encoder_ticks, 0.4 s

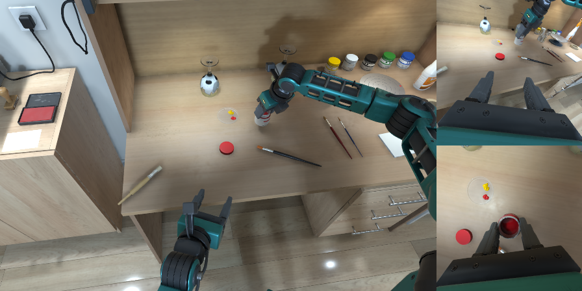R joints 62 65 -63 78 67 -72 -144, 542 -486 92, 31 -13 -94, -40 -92 0, 42. L joints 50 24 -67 100 -114 32 -9, 467 -113 133, 28 -88 -38, -94 -33 6, 62. Torso joints 141. Camera 294 125 771, 34 -48 -81, -80 -60 2
2755,2782,1328,2930,2812,1226,409,42,2612,2316,1282,3182,746,2410,1950,62,141

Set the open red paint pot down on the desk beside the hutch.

2735,2741,1328,2801,2815,1287,330,35,2621,2443,1377,3383,569,2609,2221,94,141
